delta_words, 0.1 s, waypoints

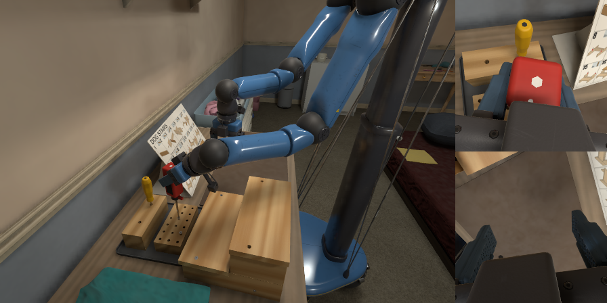R -2 443 737, 0 100 1, -90 0 43, 94. L -182 449 580, -66 64 40, 52 1 85, 46. Base. Camera 681, 0 52 85, 100 0 0

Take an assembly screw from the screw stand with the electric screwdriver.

R right 0 tipaway 0 L right 1 down 4 tipaway 0 close 9 B501500500
